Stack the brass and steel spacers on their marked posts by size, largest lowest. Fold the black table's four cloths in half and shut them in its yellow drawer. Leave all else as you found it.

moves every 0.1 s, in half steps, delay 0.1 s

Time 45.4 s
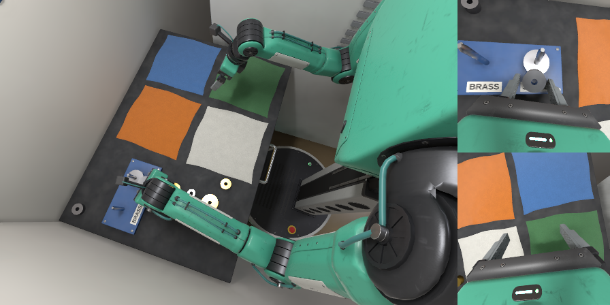C572 R490666377459590515535500594110e598652376 L425689282449582525544500590048e537651226

L502498499500500500490
L502498499500500500490
L500498500500500500490
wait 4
L504486499499498496500
L508474497495496493500
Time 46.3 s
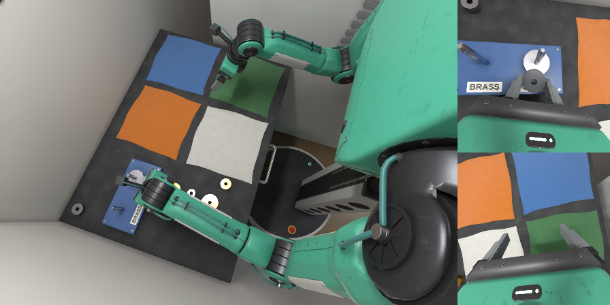C572 R490666377459590515535500594110e598652376 L425689282450583525544500590046e536651226

L511464496493496487500
L511460496492494484500
L508458497493492481500
L504462499493492479500
L504464499492492477500
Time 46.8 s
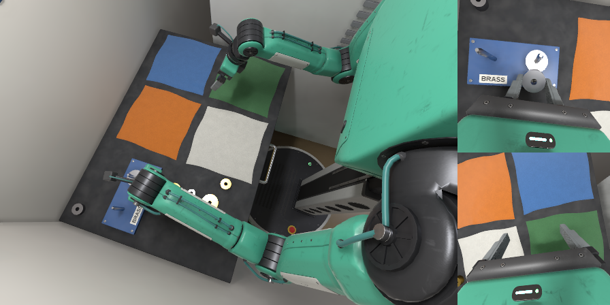C572 R490665377459590515535500594110e598652376 L427679281461590517539499592046e531651229

L504466501490492478500
L503466501490492478500
L501466502492494477500
L489472506493494481500
L477482512495496487500
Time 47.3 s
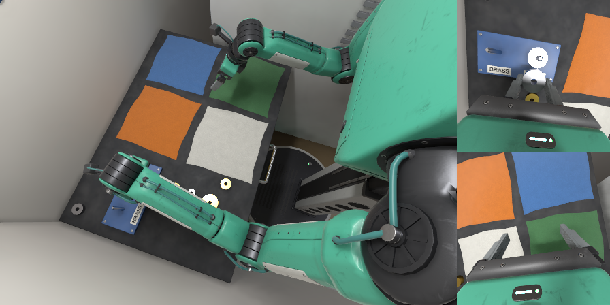C572 R490666377459590515535500594110e598652376 L427671281479598507532500595046e518648236

L466494518497498492500
L460502519
L466504517
L477502512
L489498506
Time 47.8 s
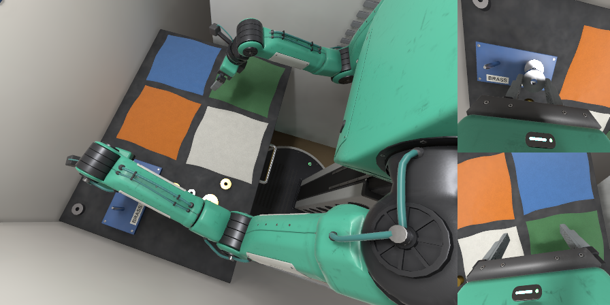C572 R490666377459590515535500594110e598652376 L417671285484599505530500595046e507644242

L500498500501500502500
hold
hold
L501498502
L499500504
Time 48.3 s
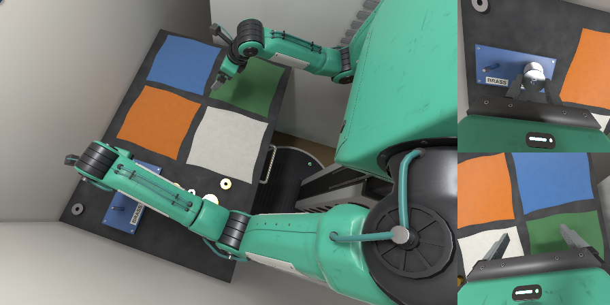C572 R490665377459590515535500594110e598652376 L417671286483598506530500595046e506643243

L501504502
L502510499
L502514499
L502514499
L504516501
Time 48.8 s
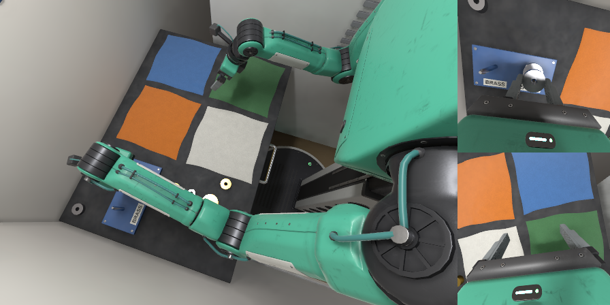C572 R490665377459590515535500594110e598652376 L416674286484598506530500595046e506643243

L503518501
L502526499
L502530499
L502534499
L502534499
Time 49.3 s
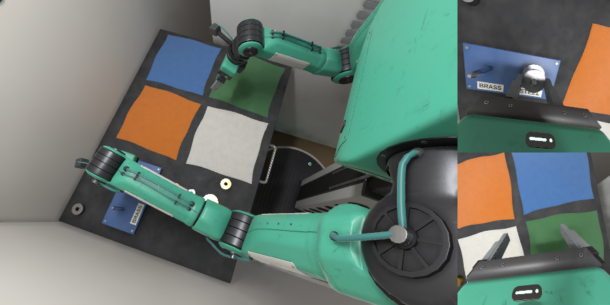C572 R490666377459590515535500594110e598652376 L416682286484598506530500595046e508644243

L502526499
L502514499
L502504499
hold
hold
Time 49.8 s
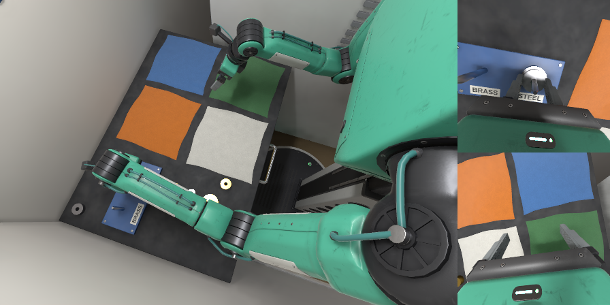C572 R490665377459590515535500594110e598652376 L416687286483598506530500595046e509645243

L502498499500500500512
hold
hold
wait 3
L500482500
L496462501501498502500
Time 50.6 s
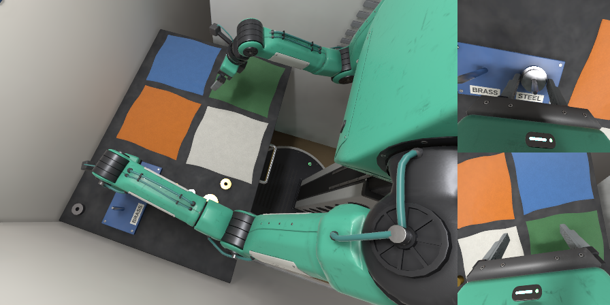C572 R490666377459590515535500594110e598652376 L416687286483598506530500595058e509645243

L494444502501496502500
L492434503501496502500
L484436497499492504500
L474450488500488506500
L462472477501482510500
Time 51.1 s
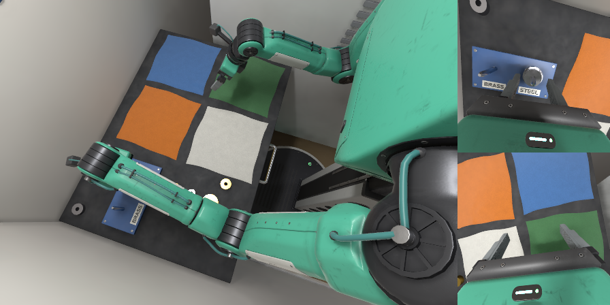C572 R490666377459590515535500594110e598652376 L414673286481598505526500596058e506643244

L451488469500476513500
L447498464500472513500
L444500463500472513500
L445500464499474515500
L445500464499474515500
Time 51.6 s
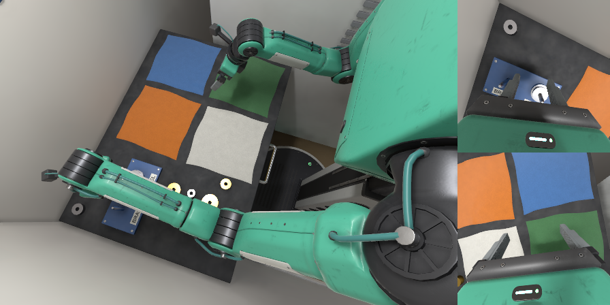C572 R490666377459590515535500594110e598652376 L400670278470595500504501600058e501640245

L446502462499472515500
L446502462500472513500
L447510464500476513500
L443518465500478511500
L444534467499482509500
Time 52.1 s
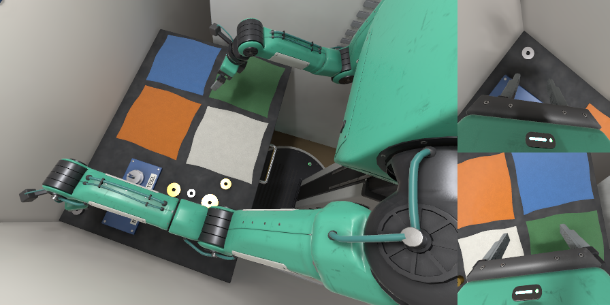C572 R490665377459590515535500594110e598652376 L384672268460591491479500598058e495637246

L442542470498486507500
L451546475498490505500
L463542479499492503500
L478536487
L491526493
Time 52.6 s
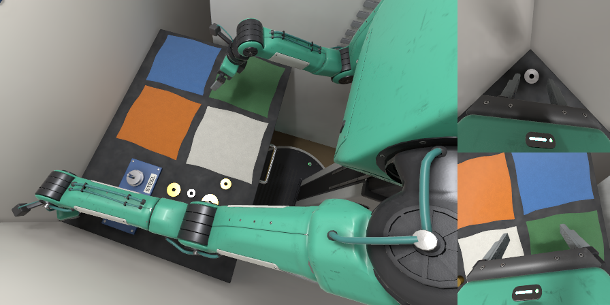C572 R490666377459590515535500594110e598652376 L370683261457589485467500594058e485629248

L499514498
hold
hold
hold
hold
L504508499
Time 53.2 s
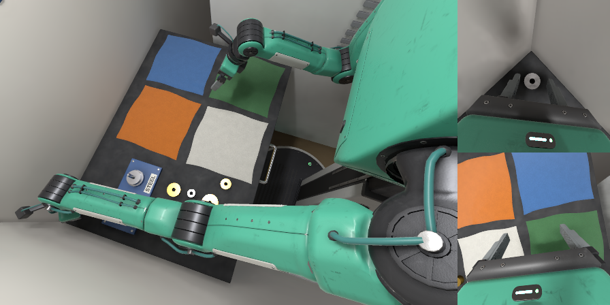C572 R490666377459590515535500594110e598652376 L368687260457589485467500594058e483627249

L504518499
L504522499
L504520499
hold
L503500501
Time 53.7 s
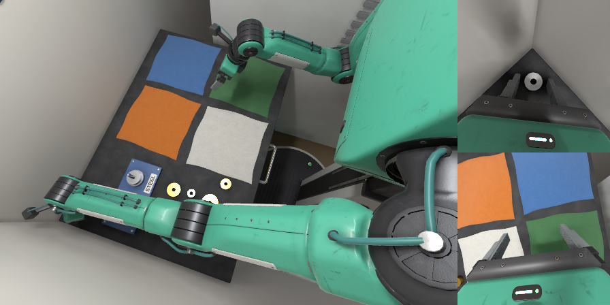C572 R490666377459590515535500594110e598652376 L369693260457589485467500594058e483627249

hold
hold
L502496499500500500460
L502498499500500500460
L504498499500500500460
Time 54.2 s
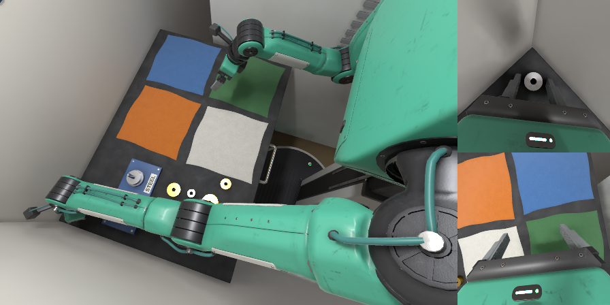C572 R490665377459590515535500594110e598652376 L369693260457589485467500594044e483627249

L504498499500500500462
hold
hold
L504480501
L505462502
L505442502
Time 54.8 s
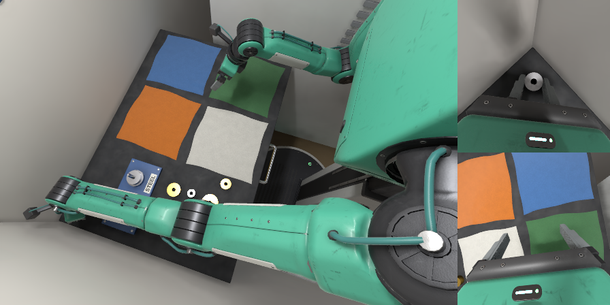C572 R490666377459590515535500594110e598652376 L369692260457589485467500594037e483627249

L512430504
L524426513501504502500
L535432521500510500500
L549444531500518500500
L560456538500524500500
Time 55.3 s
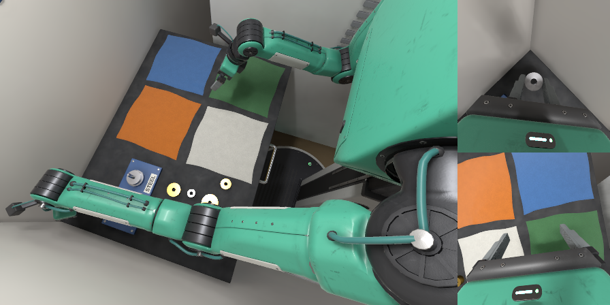C572 R490666377459590515535500594110e598652376 L374675262456589487470500595037e489632247

L570468541500526500500
L573478544500528500500
L576490545500530500500
L577498545500530500500
L578504546500532500500
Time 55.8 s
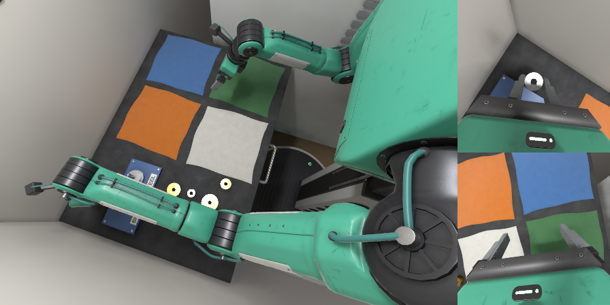C572 R490665377459590515535500594110e598652376 L392667273454589498494500600037e502641243

L578506546500532500500
L572506542500528500500
L561506535502524499500
L545508526502516499500
L531510516500510500500
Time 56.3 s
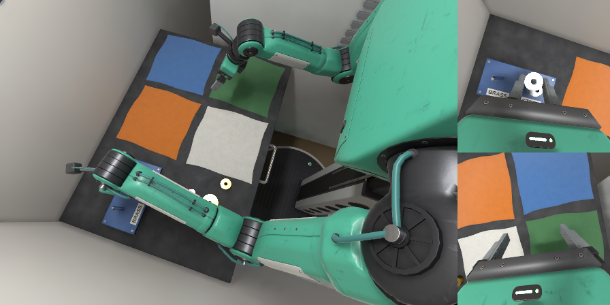C572 R490665377459590515535500594110e598652376 L411669284455589510521500598037e516647239

L518506508
hold
hold
hold
L504500499
L504502499
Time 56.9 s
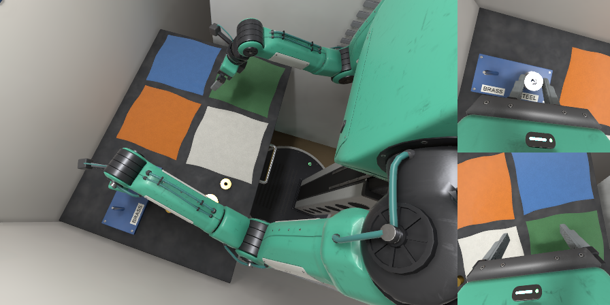C572 R490666377459590515535500594110e598652376 L415670287455589512525500597037e519648238

L504506499
L502510499
L502514499
L502516499
L502516499
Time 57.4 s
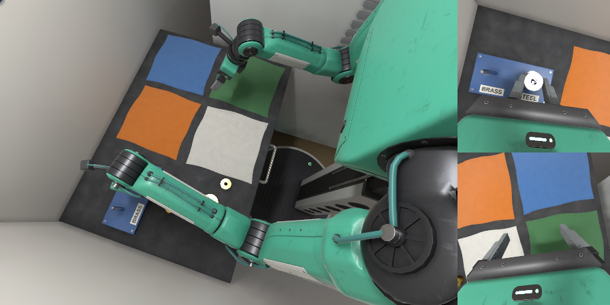C572 R490666377459590515535500594110e598652376 L415673286455589512525500597037e520649238

L500520500
L500524500
L500526500
L500528500
L500526500
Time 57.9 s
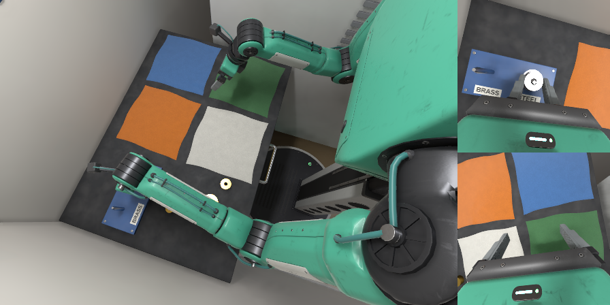C572 R490665377459590515535500594110e598652376 L416679286456589512525500597037e521649238

L500516500
hold
hold
L500500500500500500511
hold
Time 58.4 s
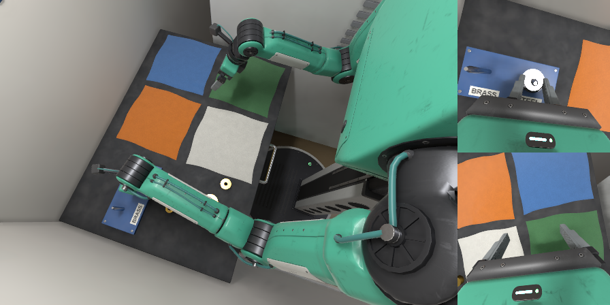C572 R490665377459590515535500594110e598652376 L415683286455589512525500597037e522649238

hold
hold
hold
hold
L514486497
L527476492
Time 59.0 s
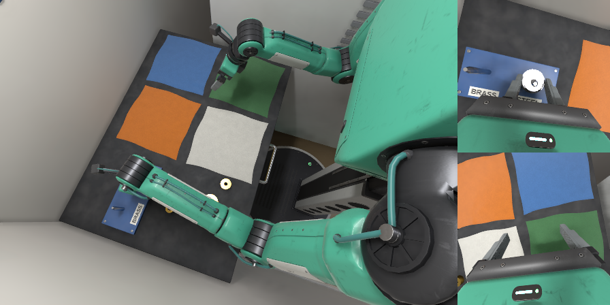C572 R490666377459590515535500594110e598652376 L415683286455589512525500597048e522649238

L547478488
L564488483
L580498480499502498500
L587502477499502496500
L589504477499502496500
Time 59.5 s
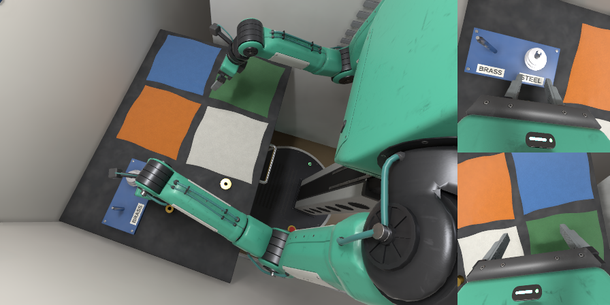C572 R490665377459590515535500594110e598652376 L432680282456589512526500597048e533651232

L592504478498504494500
L592502478500504494500
L590504479500504494500
L584510479498504494500
L574518482498504494500
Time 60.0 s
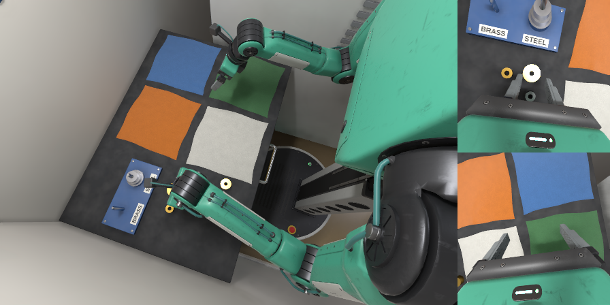C572 R490665377459590515535500594110e598652376 L456681276461591512529500596048e553651222

L549534489
L523548494499500498500
L508546497
L502532499
L502516499
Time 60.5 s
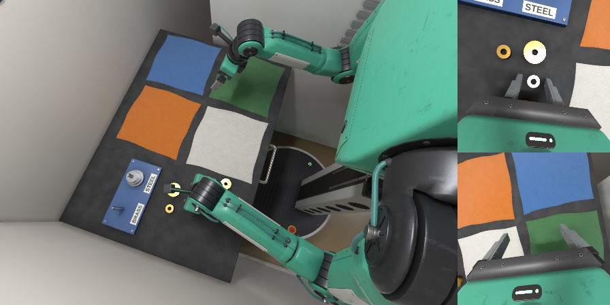C572 R490666377459590515535500594110e598652376 L465691274463592512530500595048e564650218

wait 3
L502498499500500500460
L502498499500500500460
L502500499500500500460
hold
hold
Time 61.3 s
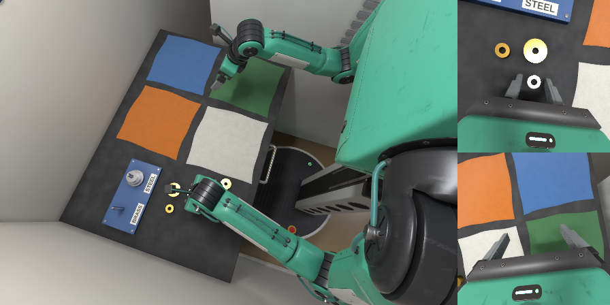C572 R490666377459590515535500594110e598652376 L465693274463592512530500595048e564649218

L503498501500500500460
L502498499500500500473
hold
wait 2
L500480500
L496460501
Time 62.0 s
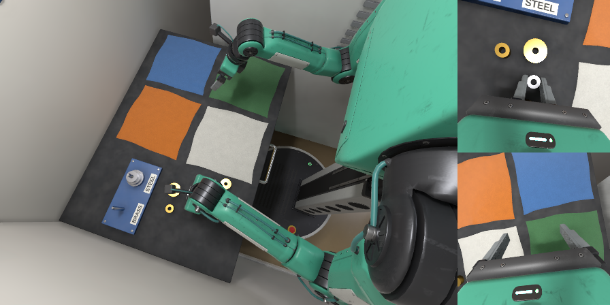C572 R490666377459590515535500594110e598652376 L465693274463592512530500595027e564649218

L489446504
L477440506
L453446512500498500500
L432456518500496500500
L423460521500496500500
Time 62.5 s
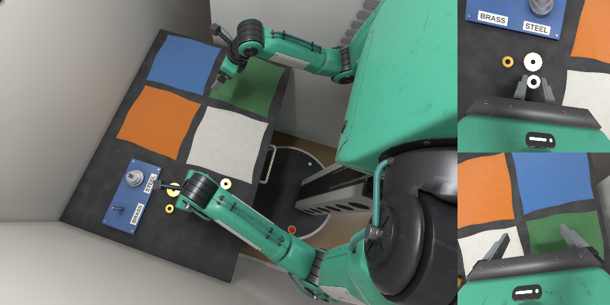C572 R490665377459590515535500594110e598652376 L459680275463592512530500595027e556651221

L420462520500496500500
L420464520
L420468520501496502500
L418478521
L418488521
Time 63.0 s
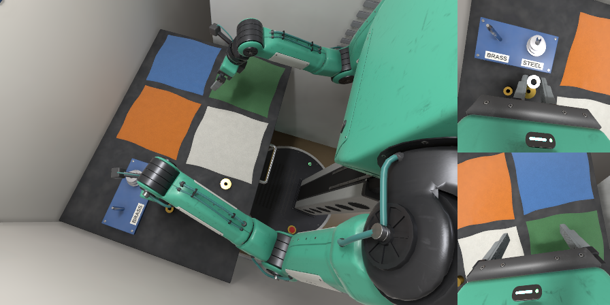C572 R490666377459590515535500594110e598652376 L436671281463592511526499597027e533651231

L424496519
L434500517
L452502513
L469502509
L486500503
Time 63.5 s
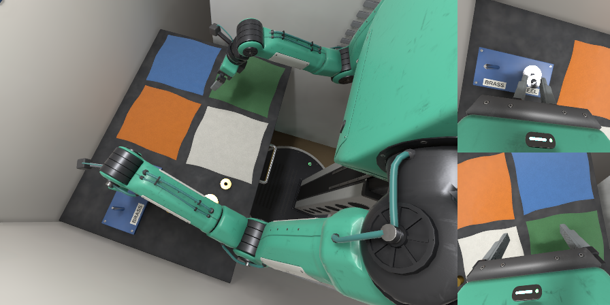C572 R490666377459590515535500594110e598652376 L417670286463592510526499597027e516647239

hold
L502496499
hold
hold
L502500499
L500502500
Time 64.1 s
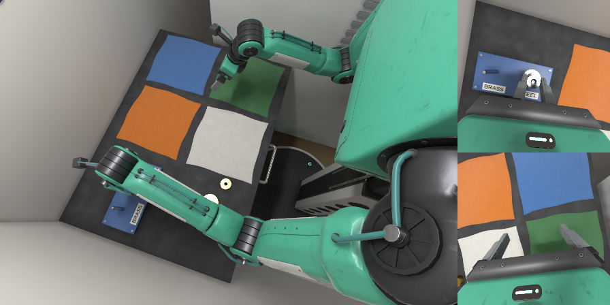C572 R490666377459590515535500594110e598652376 L415670287462592511526499597027e515647239

L502506499
L502510499
L502514499
L503516501
L500518500
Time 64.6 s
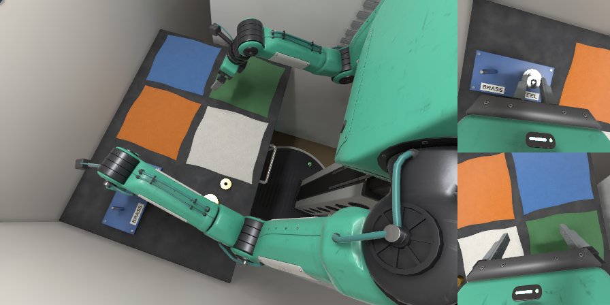C572 R490665377459590515535500594110e598652376 L415673286463592510526499597027e515647239

L498522501
L498524501
L498524501
L498516501
hold
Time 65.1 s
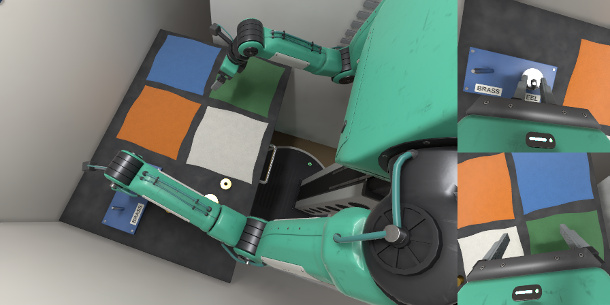C572 R490665377459590515535500594110e598652376 L415679286463592510526499597027e517648239

hold
L498502501500500500524
hold
hold
hold
hold
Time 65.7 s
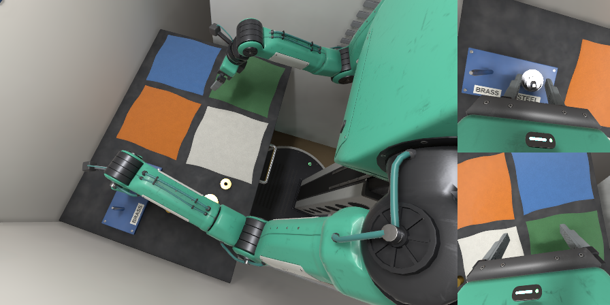C572 R490666377459590515535500594110e598652376 L415680287463592510526500597051e517648239

hold
hold
L500498500
hold
hold
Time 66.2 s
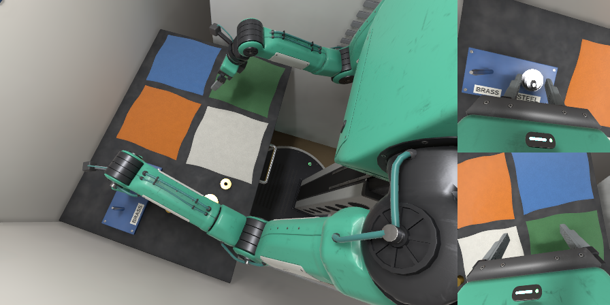C572 R490666377459590515535500594110e598652376 L415680287463592510526499597051e517648239

L513486495500500500526
L527474492
L547478488
L564490483
L579500478
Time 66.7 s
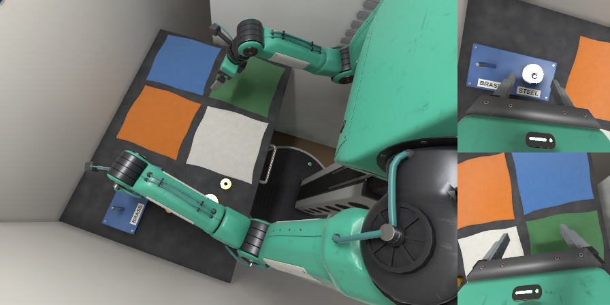C572 R490666377459590515535500594110e598652376 L420676285463592510526499597077e521649237

L585502476
L586506474500502500500
L588508473
L588508473500502500500
L586508474500502500500
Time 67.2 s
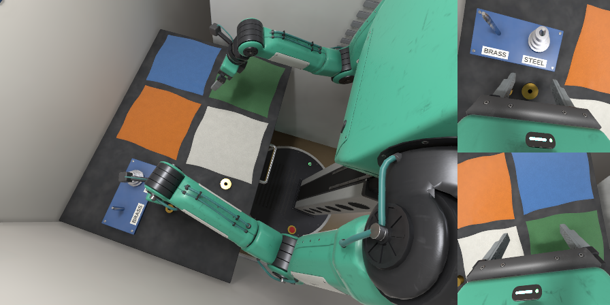C572 R490665377459590515535500594110e598652376 L443677278463592511527500596077e541652228

L585508472500502500500
L587508471499502498500
L588508473499502498500
L586510474500502500500
L580514474500504500500
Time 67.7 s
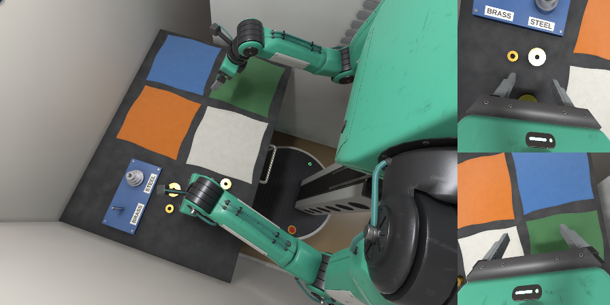C572 R490665377459590515535500594110e598652376 L466680271463592511528500596077e564649217

L570522477
L546538486
L521548494
L508544499
L504534499
